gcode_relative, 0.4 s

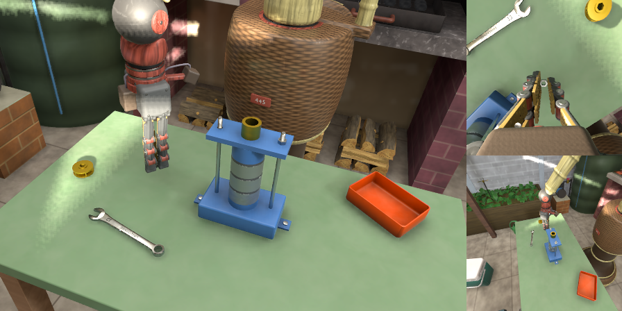R 619 -57 69, -1 1 -100, -56 -83 0, 12. Camera 1091 317 547, -72 -31 -62, -44 89 6

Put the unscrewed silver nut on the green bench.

G91 G1 X0.0 Y-1.4 Z-37.2 A0.1 B0.1 C-1.4 S9.1
